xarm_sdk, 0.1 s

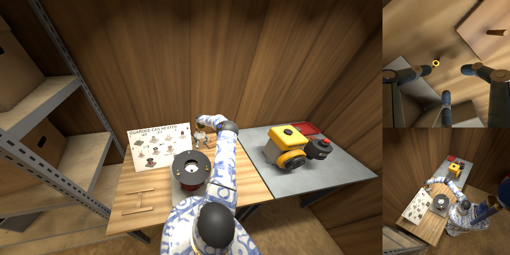R 574 -280 53, -2 0 -100, -98 -20 2, 60, tips 0 -38 139, 33 19 139, -33 19 140. Base. Camera 14 110 842, 65 -36 -67, -49 -87 0
arm.set_servo_cartesian([574.3, -280.0, 52.7, 178.8, 0.3, -78.3])
arm.set_gripper_position(356)
arm.move_thumb(0.0, -37.6, 139.2)
arm.move_index(32.8, 18.6, 139.3)
arm.move_middle(-32.9, 19.1, 139.7)
base.move(0.0, 0.0, 0.0)

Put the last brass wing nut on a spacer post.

arm.set_servo_cartesian([585.7, -280.8, 41.2, 179.5, -0.4, -80.9])
arm.set_gripper_position(360)
arm.move_index(32.2, 18.6, 138.7)
arm.move_middle(-32.8, 18.5, 139.5)
base.move(-0.1, -0.1, 0.0)
